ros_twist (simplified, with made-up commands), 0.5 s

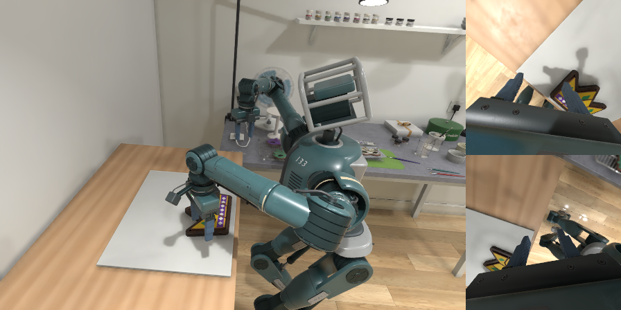R 291 -235 173, 0 0 -100, -87 -50 0, 54. L 428 277 142, 0 0 -100, 48 -88 0, 77. Base. Camera 383 867 695, -4 -87 -49, -100 2 6

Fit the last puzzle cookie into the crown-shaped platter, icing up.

finished: true
